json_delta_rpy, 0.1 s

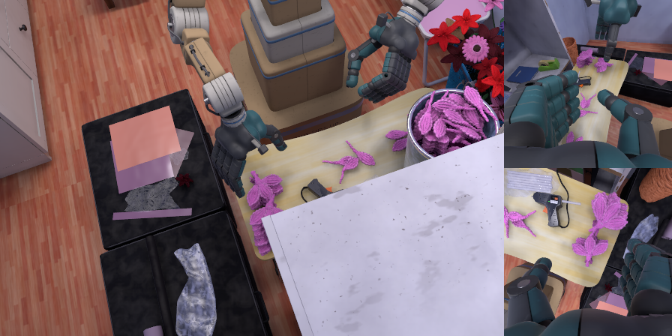R 631 -316 161, 25 8 -96, 33 -94 1, 144, tips 0 -87 180, 43 83 183, 14 83 183, -14 83 183, -43 83 183. L 574 10 262, 41 -74 -53, -91 -38 -16, 35, tips 0 33 180, 43 -29 183, 14 -29 183, -14 -29 183, -43 -29 183. Camera 1176 -348 1286, -43 2 -90, 31 94 -13

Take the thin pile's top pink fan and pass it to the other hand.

{"right": {"position": {"x": -1.0, "y": 0.2, "z": -9.5}}, "left": {"position": {"x": 0.2, "y": -0.1, "z": -8.5}, "rotation": {"roll": -0.3, "pitch": 0.5, "yaw": 0.0}}}
